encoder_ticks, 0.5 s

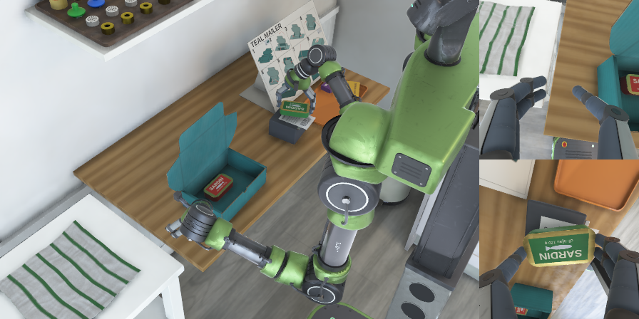R joints 26 14 104 30 -89 138, 551 -387 1005, 0 1 -100, -91 -41 -1, 100, tips 0 -58 145, 12 59 147, -12 59 147. L joints 18 -4 116 49 -89 67, 546 257 998, 62 0 -78, 0 -100 0, 40, tips 0 29 146, 12 -28 147, -12 -27 147. Torso joints 716. Base. Camera -154 925 2221, 41 -57 -71, -81 -59 0
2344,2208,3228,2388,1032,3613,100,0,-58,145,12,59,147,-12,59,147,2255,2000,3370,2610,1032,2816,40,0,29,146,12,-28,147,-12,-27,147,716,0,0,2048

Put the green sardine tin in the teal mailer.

2144,2183,3267,2430,963,3552,85,0,-41,146,12,45,148,-12,46,148,2256,2000,3370,2611,1032,2815,40,0,29,145,12,-28,147,-12,-27,147,716,0,0,2048
